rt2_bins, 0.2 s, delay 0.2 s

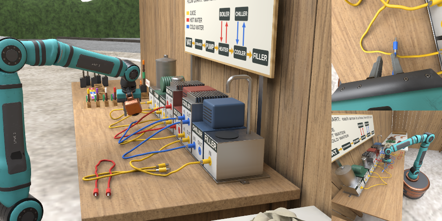R 570 301 87, 6 30 -95, 98 -19 0, 25. Base. Camera 182 -1419 536, 31 92 -24, 95 -32 -1

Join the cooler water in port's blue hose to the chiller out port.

0 129 127 127 128 129 126 197 128 128 128
